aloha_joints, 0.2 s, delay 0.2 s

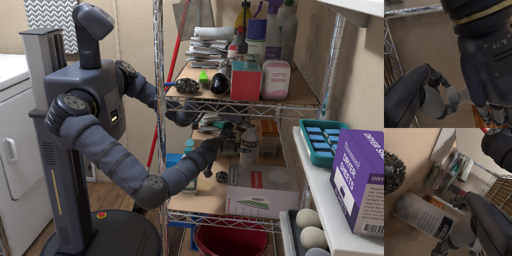R joints 59 23 -78 94 -114 14 91, 580 126 755, 84 49 -24, -52 85 -7, 96, tips 15 -12 123, 21 106 124, 4 106 125, -13 107 122, -28 104 102. L joints 48 18 -46 116 -5 -98 -17, 594 131 847, 54 65 -53, -77 64 0, 18, tips 16 -24 124, 16 -68 125, 6 -45 63, -10 -42 56, -22 -42 51. Torso joints 484. Camera 551 -1037 1347, -13 90 -41, 99 15 1
[0.844, 0.310, -0.810, 2.023, -0.090, -1.703, -0.298, 0.18, 0.016, -0.024, 0.124, 0.016, -0.068, 0.125, 0.006, -0.045, 0.063, -0.010, -0.042, 0.056, -0.022, -0.042, 0.051, 1.034, 0.401, -1.364, 1.636, -1.988, 0.245, 1.588, 1.00, 0.015, -0.012, 0.123, 0.021, 0.106, 0.124, 0.004, 0.106, 0.125, -0.013, 0.107, 0.122, -0.028, 0.104, 0.102, 0.484]

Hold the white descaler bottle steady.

[0.844, 0.344, -0.778, 1.999, -0.056, -1.654, -0.314, 0.03, 0.018, -0.046, 0.118, 0.018, -0.048, 0.119, 0.006, -0.045, 0.063, -0.011, -0.042, 0.056, -0.021, -0.041, 0.052, 1.047, 0.318, -1.378, 1.517, -1.972, 0.220, 1.568, 0.97, 0.015, -0.007, 0.124, 0.021, 0.099, 0.125, 0.004, 0.099, 0.125, -0.012, 0.100, 0.122, -0.028, 0.100, 0.105, 0.483]
